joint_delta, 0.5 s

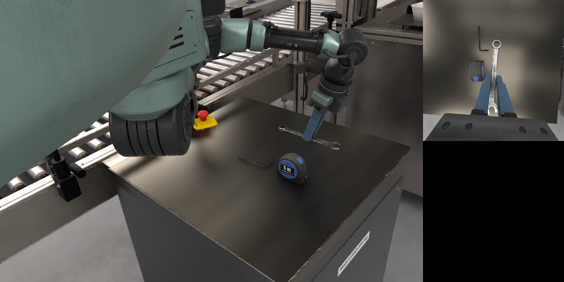R joints -39 97 100 94 -86 -96 36, 508 26 951, -1 34 -94, 100 0 -1, 13. Torso joints 574. Camera -175 -388 1420, 56 65 -51, 71 -70 -10

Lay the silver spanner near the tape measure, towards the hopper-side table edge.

R604407550252574573619487
